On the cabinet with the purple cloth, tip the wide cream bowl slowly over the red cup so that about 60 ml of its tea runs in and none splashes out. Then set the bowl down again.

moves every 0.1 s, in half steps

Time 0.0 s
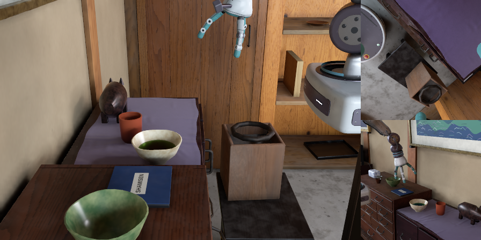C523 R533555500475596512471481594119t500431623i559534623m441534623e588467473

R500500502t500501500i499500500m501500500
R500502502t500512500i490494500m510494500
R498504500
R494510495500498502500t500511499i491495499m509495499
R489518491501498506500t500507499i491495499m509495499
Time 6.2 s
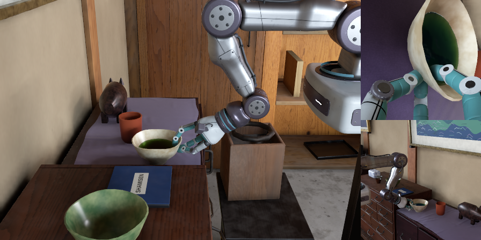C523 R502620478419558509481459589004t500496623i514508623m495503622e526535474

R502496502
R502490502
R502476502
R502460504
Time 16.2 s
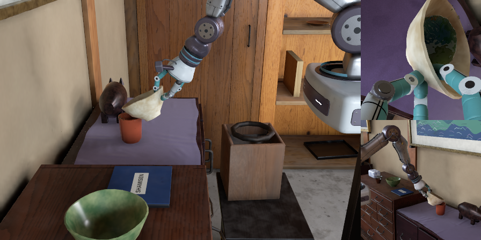C523 R491593503447583518488472595004t500497623i515508624m494503622e544494485

hold
R502498500
R502498500
hold
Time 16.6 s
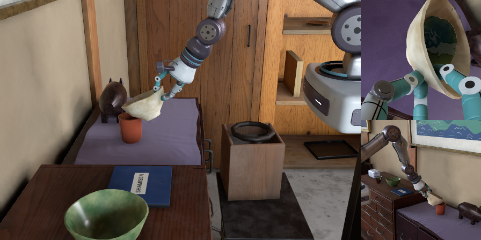C523 R491593503446582518488472595004t500497623i515508624m494503622e544494485

hold
hold
hold
hold
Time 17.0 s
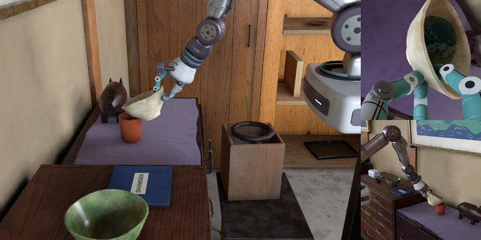C523 R491593503446582518488472595004t500497623i515508624m494503622e544494485

hold
hold
hold
hold
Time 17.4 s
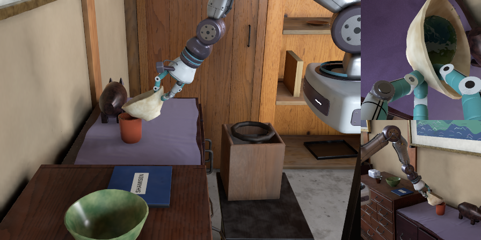C523 R491593503446582518488472595004t500497623i515508624m494503622e544494485

hold
hold
R504498498502500504500
R507500493503498506500
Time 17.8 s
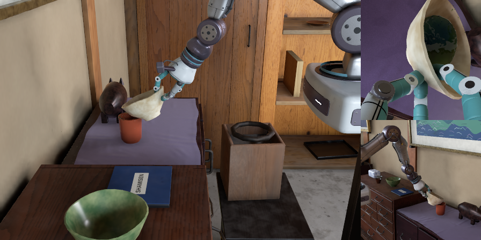C523 R491593503445582518488471595004t500497623i515508624m494503622e544494485

R514504477505494514500
R519508462506492523500
R527518446508488529500
R532528436509486533500
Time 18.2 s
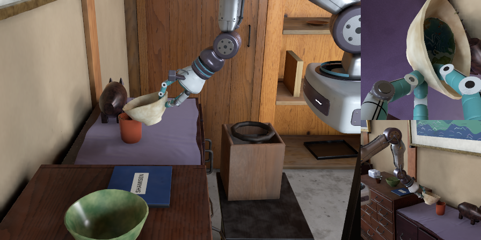C523 R495596494433572518487465593004t500497623i515508624m494503622e541497482

R534542431509484537500
R534550431507482537500
R530558436505484531500
R525562448504486524500
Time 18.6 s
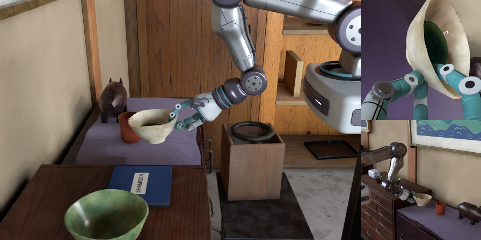C523 R500606481417555512485458589004t500497622i515508624m494503622e529519477

R517558465501490516500
R512552481501494508500
R507540493
R504530498
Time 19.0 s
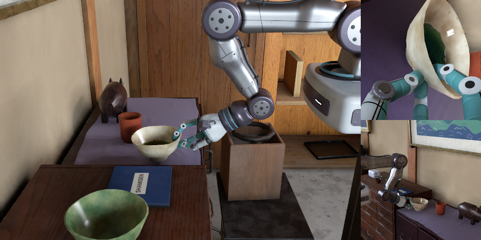C523 R502617477415551509483457589004t500497622i515508624m494503622e526536474

R502518500
R502510502
hold
R504500502
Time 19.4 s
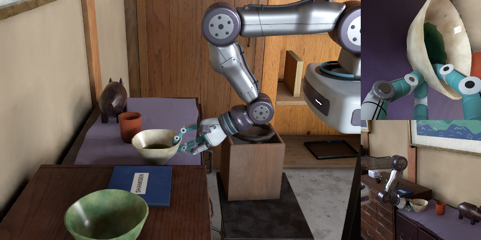C523 R502619477414551509483457589004t500497622i514508624m494503622e526539474

hold
hold
hold
hold
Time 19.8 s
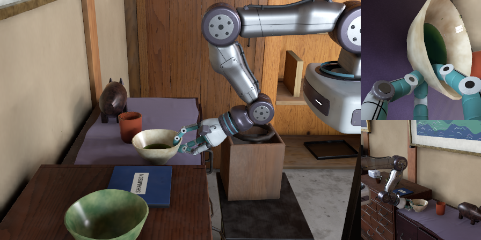C523 R502619477414551509483457589004t500497622i514508624m494503622e526539474

R502498502
R500498502
hold
hold
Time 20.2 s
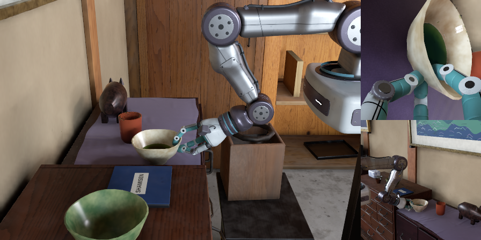C523 R502619477414551509483457589004t500497622i514508624m494503622e526539474

hold
R502500502t500506496i488493493m509495494
Rt500491500i499499497m496502499
Rt500479501i511506499m481511501
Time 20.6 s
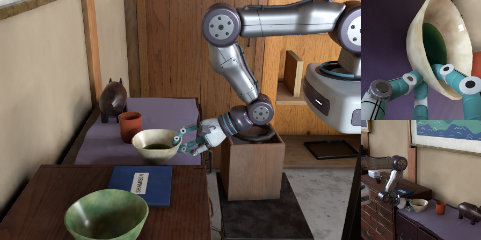C523 R502619477414551509483457589007t500493622i515508623m493504621e526540474

Rt500470501i516509499m476514501
Ri516509500m477513501
Ri509505500m487507500
Rm495503500
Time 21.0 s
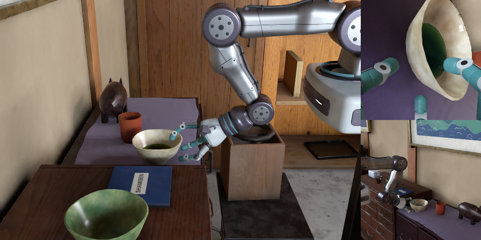C523 R502619477414551509484456589055t500466623i530517623m470517623e526540474

hold
hold
hold
hold
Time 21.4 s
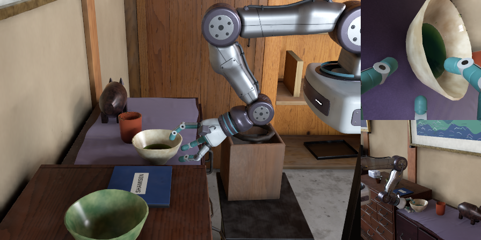C523 R502619477414551509484456589055t500466623i530517623m470517623e526540474

hold
R502498502498500498500
R504494502
R504486502499500494500
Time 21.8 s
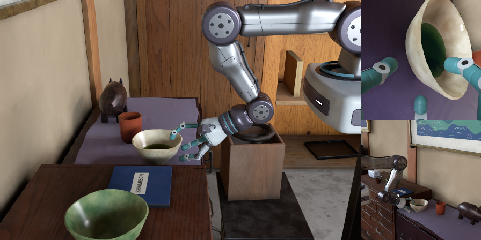C523 R502619477415552509483457589055t500466623i530517623m470517623e526539474

R506476501499500486500
R510464501498500478500
R514454501496500474500
R514446501497500470500
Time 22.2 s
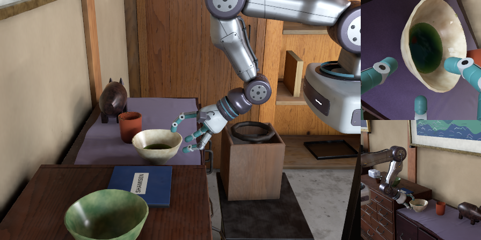C523 R504612477424564508477462589056t500466623i530517623m470517623e527525474

R512442501497500468500
R510440501497500468500
R508440501496500472500
R506446503498500476500
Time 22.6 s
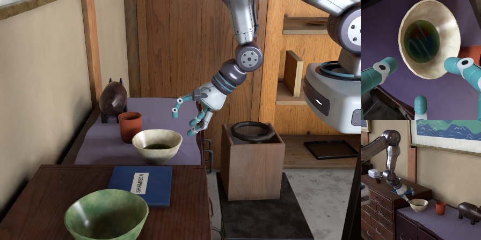C523 R507600477439579507470469590056t500466623i530517623m470517623e537501473

R504454502498500480500
R502464502497500484500
R500476502499500490500
R500488502499500494500
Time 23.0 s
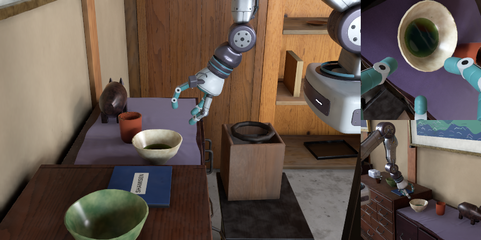C523 R507594477447584506467473590056t500466623i530517623m470517623e545490472

hold
hold
hold
R502498502
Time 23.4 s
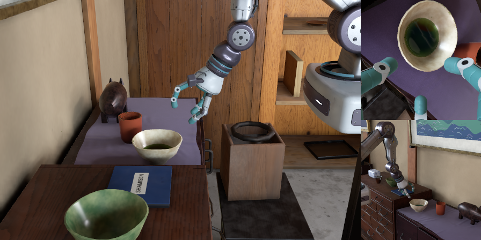C523 R507594477447585506467473590056t500466623i530517623m470517623e546489472

hold
hold
hold
hold
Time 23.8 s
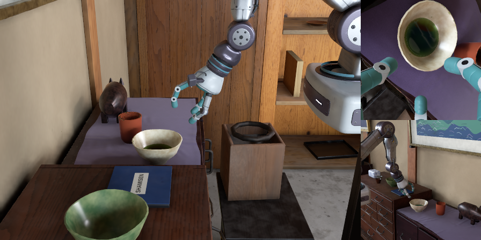C523 R507593477447585506467473590056t500466623i530517623m470517623e546489472

hold
hold
hold
hold
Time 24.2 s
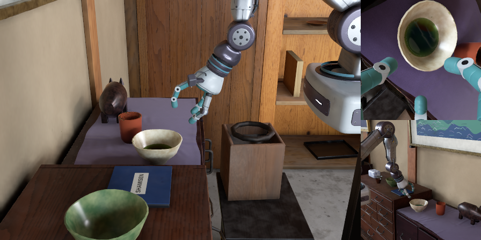C523 R507593477447585506467473590056t500466623i530517623m470517623e546489472

hold
hold
hold
hold
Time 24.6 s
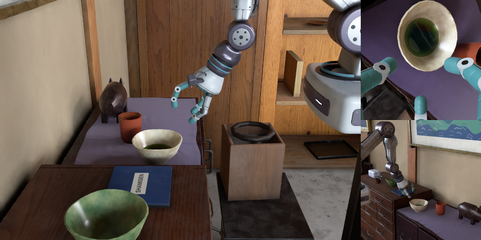C523 R507593477447585506467473590056t500466623i530517623m470517623e546489472

done
